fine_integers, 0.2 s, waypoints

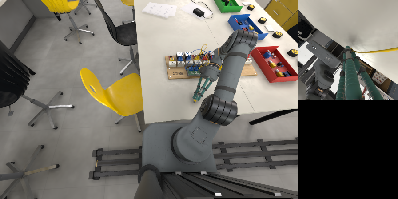R 353 -134 35, -73 44 -53, 46 -26 -85, 18. Base. Head 0 63. Camera 4 169 699, 45 0 -89, 0 -100 0
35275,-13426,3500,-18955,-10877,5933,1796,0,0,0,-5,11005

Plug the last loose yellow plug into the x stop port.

35375,-13426,7300,-20047,-10692,5213,0,3,-13,-2,-10,11005
